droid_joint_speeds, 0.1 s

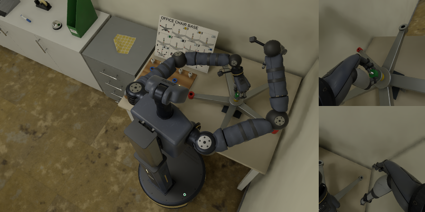R joints 107 38 -70 81 -107 95 -141, 621 -221 1175, 0 0 -100, 100 0 0, 96, tips 15 -12 123, 21 106 124, 4 106 125, -13 107 122, -28 104 102. L joints 83 -1 -77 66 107 -74 -50, 490 -160 930, -1 0 -100, 39 92 0, 19, tips 16 -30 124, 23 -66 126, 4 -63 125, -10 -42 56, -22 -41 51. Torso joints 617. Base. Camera -302 -423 2300, 29 37 -88, 65 -76 -11

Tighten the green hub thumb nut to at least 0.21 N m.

[0.04, -0.03, 0.01, -0.05, 0.01, 0.03, -0.02, 0.00, 0.000, 0.000, 0.000, 0.000, 0.000, 0.000, 0.000, 0.000, 0.000, 0.000, 0.000, 0.000, 0.000, 0.000, 0.000, 0.20, -0.14, -0.23, -0.30, 0.39, -0.17, -0.55, 0.96, 0.000, 0.000, 0.000, 0.000, 0.000, 0.000, 0.000, 0.000, 0.000, 0.000, 0.000, 0.000, 0.000, 0.000, 0.000, -0.020, 0.000, 0.000, 0.00]
